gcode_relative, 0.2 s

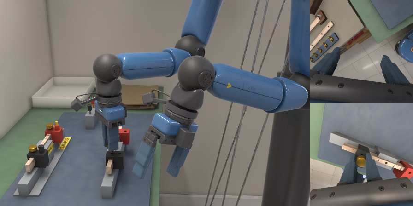R 486 21 129, 0 0 -100, 31 -95 0, 22. L 411 275 189, 37 7 -93, -82 -45 -36, 94. Base. Camera 562 908 597, -21 -91 -36, -98 22 0

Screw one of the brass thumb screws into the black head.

T1 G91 G1 X-0.3 Y-0.5 Z-3.4 A0.0 B0.0 C0.0 S0.0
